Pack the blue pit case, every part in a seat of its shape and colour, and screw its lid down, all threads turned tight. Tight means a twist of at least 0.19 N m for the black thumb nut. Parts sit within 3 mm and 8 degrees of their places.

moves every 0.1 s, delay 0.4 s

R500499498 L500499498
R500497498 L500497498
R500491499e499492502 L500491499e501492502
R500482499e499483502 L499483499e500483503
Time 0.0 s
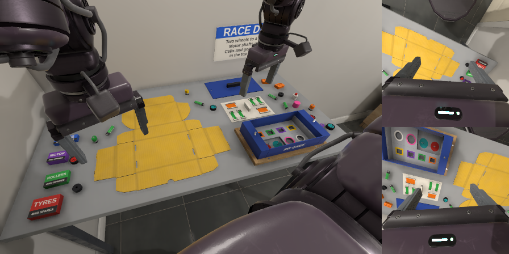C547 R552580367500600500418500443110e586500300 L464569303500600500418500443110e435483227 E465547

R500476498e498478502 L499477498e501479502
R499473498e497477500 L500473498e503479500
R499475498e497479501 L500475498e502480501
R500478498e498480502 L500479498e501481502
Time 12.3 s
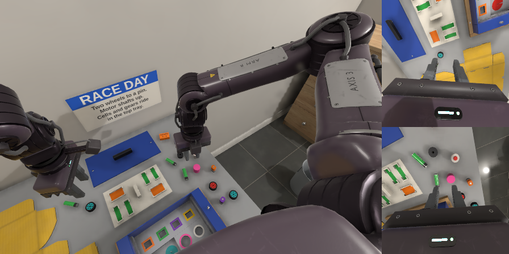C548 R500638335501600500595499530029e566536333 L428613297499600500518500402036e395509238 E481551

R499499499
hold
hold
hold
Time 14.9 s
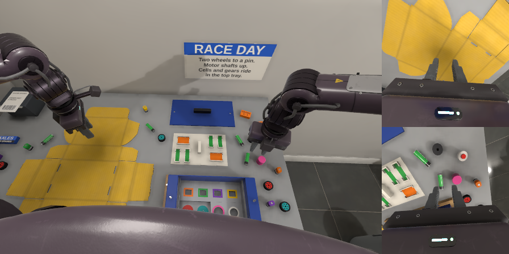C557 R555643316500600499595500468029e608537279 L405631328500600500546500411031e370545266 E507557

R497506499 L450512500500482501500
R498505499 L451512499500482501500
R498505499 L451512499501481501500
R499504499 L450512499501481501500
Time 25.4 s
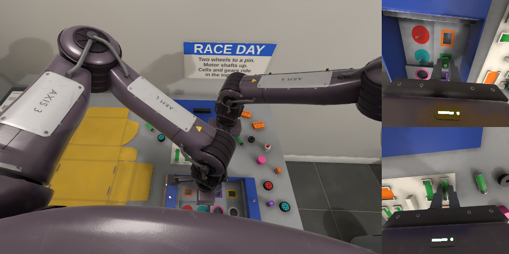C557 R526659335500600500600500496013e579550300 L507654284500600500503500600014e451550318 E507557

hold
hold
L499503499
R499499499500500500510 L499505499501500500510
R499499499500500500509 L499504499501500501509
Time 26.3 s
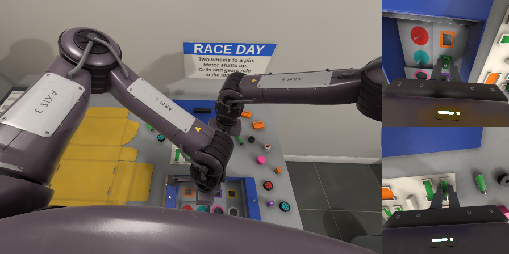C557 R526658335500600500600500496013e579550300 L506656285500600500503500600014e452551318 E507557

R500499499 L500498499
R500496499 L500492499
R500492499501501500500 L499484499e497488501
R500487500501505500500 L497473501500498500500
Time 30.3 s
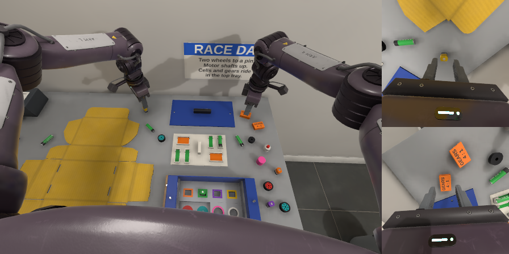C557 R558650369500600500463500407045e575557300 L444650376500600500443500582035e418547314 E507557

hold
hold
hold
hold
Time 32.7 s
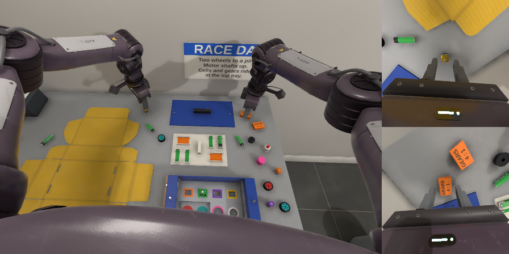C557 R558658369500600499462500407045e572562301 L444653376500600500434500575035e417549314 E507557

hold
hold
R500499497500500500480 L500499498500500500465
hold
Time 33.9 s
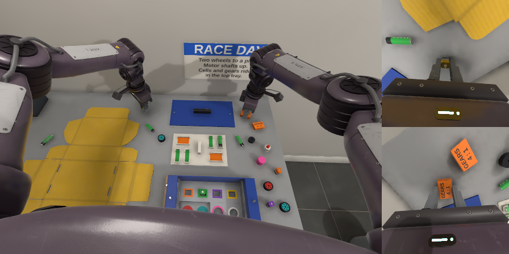C557 R558659369500600500462500407029e571563301 L444658376500600500434500575019e419552314 E507557

R501498495
hold
hold
hold
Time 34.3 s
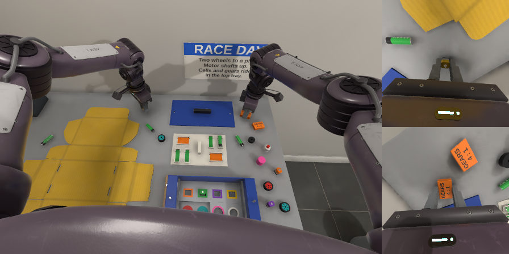C557 R558659369500600500462500407029e571563301 L444658376500600500434500575019e418552314 E507557

hold
hold
hold
hold
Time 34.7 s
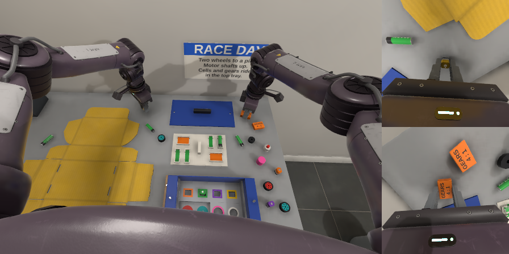C557 R558659369500600500463500407029e572563301 L444658376500600500434500575019e418552314 E507557

hold
hold
hold
hold
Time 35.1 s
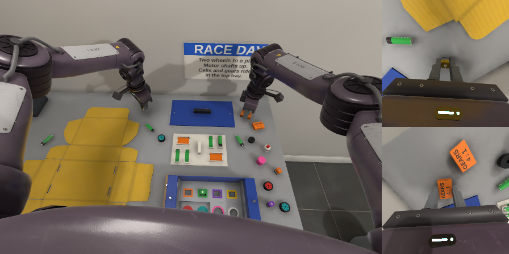C557 R558659369500600500462500407029e572563301 L445658376500600500434500575019e419552314 E507557

hold
hold
hold
hold
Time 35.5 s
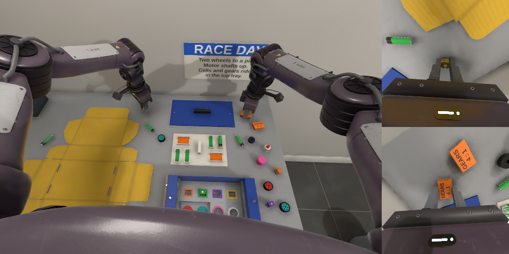C557 R558659369500600500462500407029e572563301 L444658376500600500434500575019e418552314 E507557

hold
hold
hold
hold
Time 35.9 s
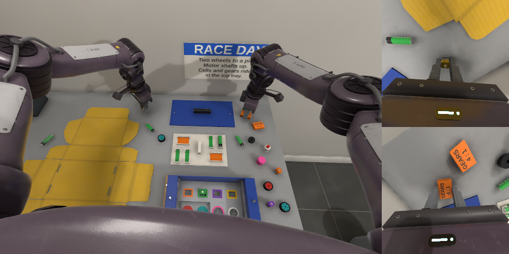C557 R558659369500600500462500407029e572563301 L444658376500600500434500575019e418552314 E507557

hold
hold
hold
hold
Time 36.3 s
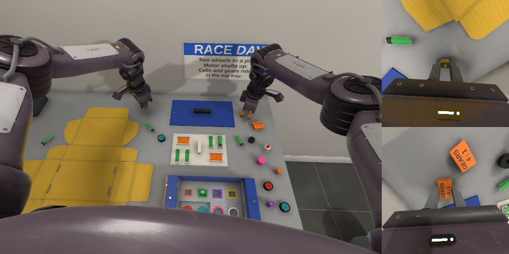C557 R558659369500600500462500407029e572563301 L444658376500600500434500575019e418552314 E507557

hold
hold
hold
hold
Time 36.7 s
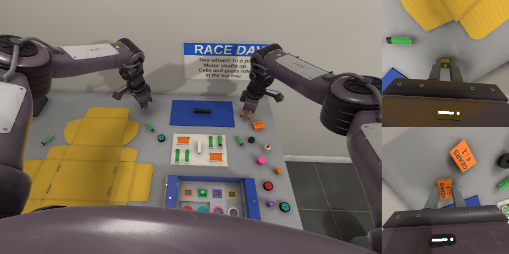C557 R558659369500600500462500407029e572563301 L444658376500600500434500575019e418552314 E507557

hold
hold
hold
hold
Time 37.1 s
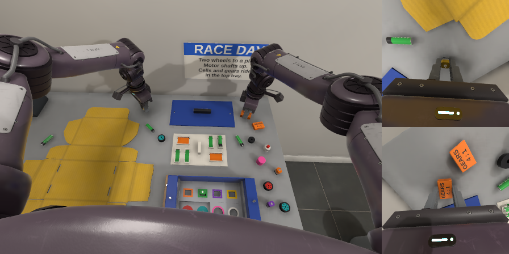C557 R558659369500600500462500407029e572563301 L444658376500600500434500575019e418552314 E507557

R501494497 L500492498501501500500
R500488496 L500486498501504500500
R495479494501498500500 L500483496500514500500
R487474492501496500500e508483500 L500483492500525500500
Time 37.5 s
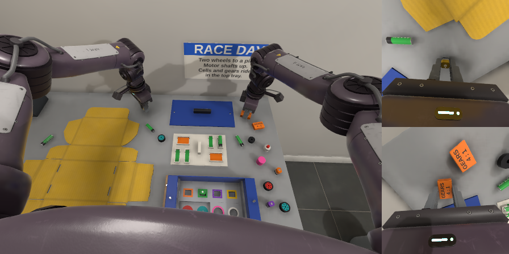C557 R558659369500600500462500407029e572563301 L444658376500600500434500575019e418552314 E507557

R477475487500496500500e502480503 L499484488500532500500
R467480482499495500500e497479502 L497487485500535501500e491491497
R461487479499494500500e493485503 L497490483500535500500e487497495
R460492479500494500500e491493503 L497492481499535500500e487497494
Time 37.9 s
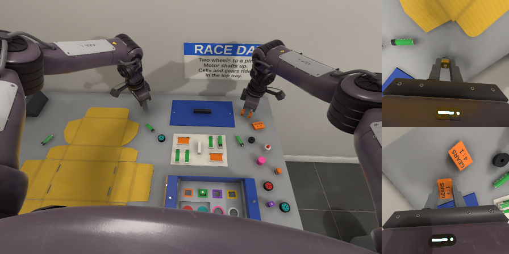C557 R556651367500600501465501406029e578557300 L445651374500600500451500587019e415547313 E507557

R459495480500495501500e487493504 L498493480500535500500e489496494
R460497480500495501500e484493505 L498494480500536500500e488495493
R460499479500494500500 L497496479500536500500e490496494
R460500479500494500500 L498497479500535500500e493493495
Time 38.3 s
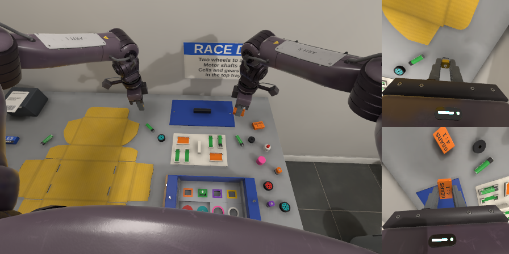C557 R539644359501600500473500404029e577550300 L443646368500600500502500600019e408543310 E507557

R460501479500495501500 L498498479500535500500e491497494
R461502480500495501500 L498498480500535500500e489501493
R460503480500494500500 L498498479500536500500e490500493
R460504479500494500500 L498498479500536500500e490503493
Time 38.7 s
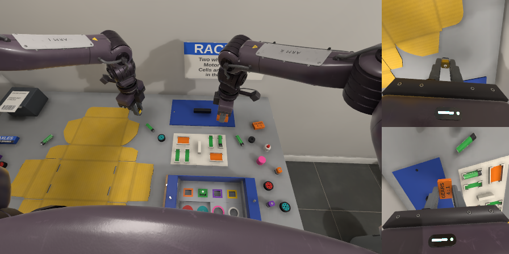C557 R524644352500600500480500402029e571547302 L442645360501600500548500588019e402539306 E507557

R462504479500495500500 L497499480500535500500e490504493
R465504481500495500500 L498500481500533500500
R473503486500496501500 L499500484500528500500e492503494
R482502490500498501500 L499499487500521501500e494507496
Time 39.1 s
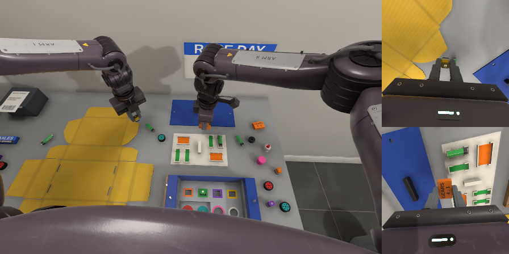C557 R503646342500600500490500401029e561549304 L441644350501600500590500544019e396540302 E507557

R489501494 L500499492500513501500e497503498
R494500496500499500500 L501500495500506500500
hold
L500499499500501500500
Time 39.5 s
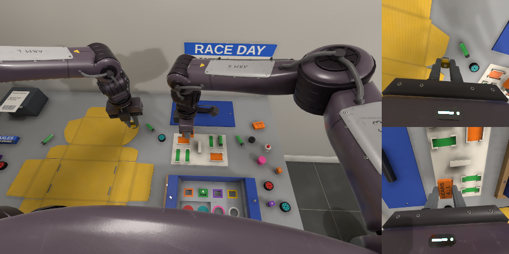C557 R492647337500600500495500400029e553551305 L440645344500600500600500506019e392541299 E507557

hold
hold
hold
hold
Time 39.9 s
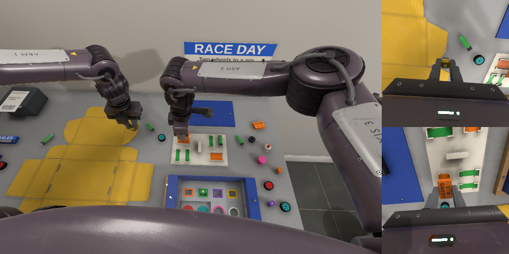C557 R489647336500600500496500400029e551551304 L440645343500600500600500497019e392541298 E507557

hold
R501500500 L502499499
hold
hold
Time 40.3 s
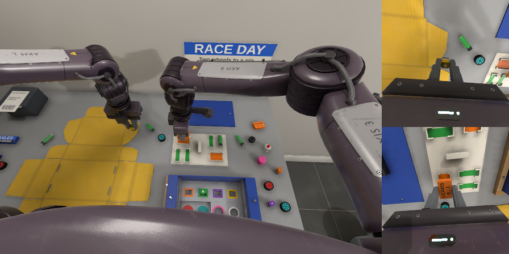C557 R489647336500600500496500400029e551551304 L440645343500600500600500496019e392541298 E507557

hold
hold
hold
hold
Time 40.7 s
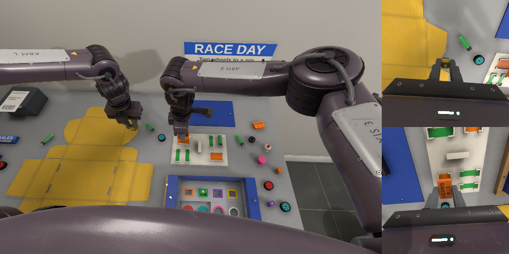C557 R490647336500600500496500400029e551551304 L440645343500600500600500496019e392541298 E507557

hold
hold
hold
hold
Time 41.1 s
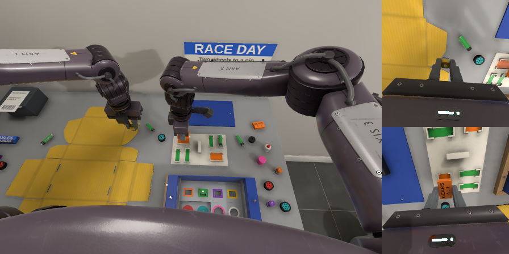C557 R489647336500600500496500400029e551551304 L440645343500600500600500496019e392541298 E507557

hold
hold
hold
hold
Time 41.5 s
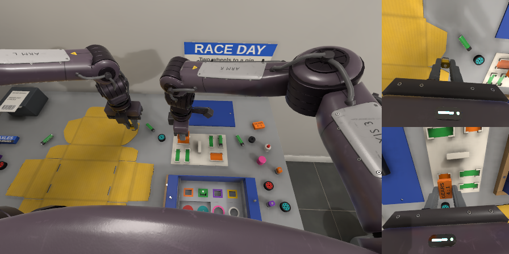C557 R489647336500600500496500400029e551551304 L440645343500600500600500496019e392541298 E507557

hold
hold
hold
hold
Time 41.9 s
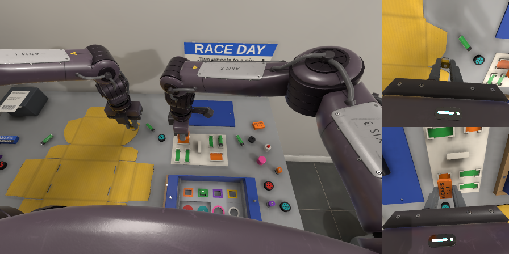C557 R489647336500600500496500400029e551551304 L440645343500600500600500496019e392541298 E507557

hold
hold
hold
hold
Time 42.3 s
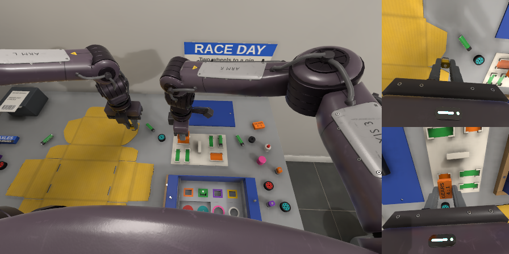C557 R489647336500600500496500400029e551551304 L440645343500600500600500496019e392541298 E507557

hold
hold
hold
hold
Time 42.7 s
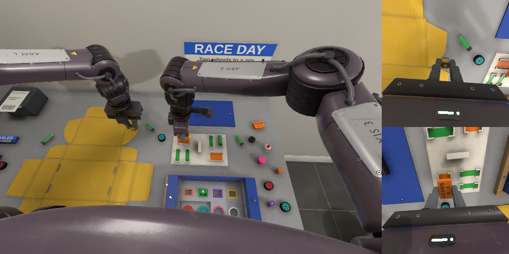C557 R489647336500600500496500400029e551551304 L440645343500600500600500496019e392541298 E507557

hold
hold
hold
hold
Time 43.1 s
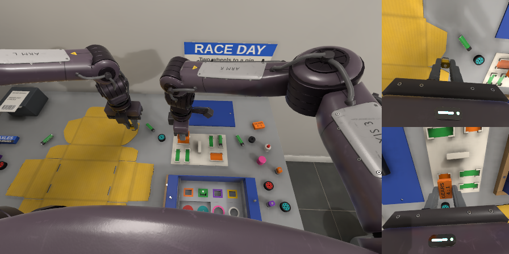C557 R489647336500600500496500400029e551551304 L440645343500600500600500496019e392541298 E507557

hold
hold
hold
hold
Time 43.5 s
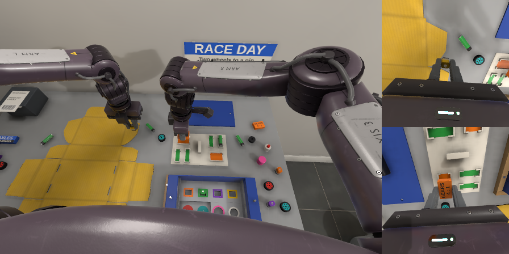C557 R489647336500600500496500400029e551551304 L440645343500600500600500496019e392541298 E507557

hold
hold
R501504499
R501510499
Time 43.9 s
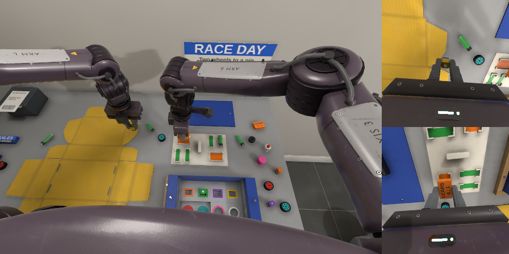C557 R489647336500600500496500400029e551551304 L440645343500600500600500496019e392541298 E507557

R501515499
R501517499
R500513499
R501507499
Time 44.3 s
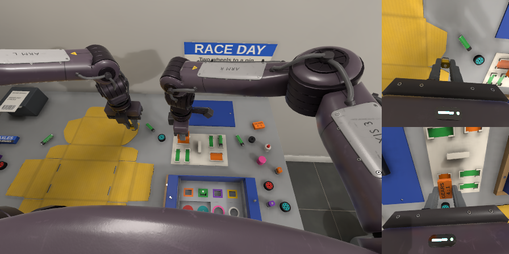C557 R489649336500600500496500400029e550553304 L440645343500600500600500496019e392541298 E507557

R501505498
R501505499
R501504499
hold
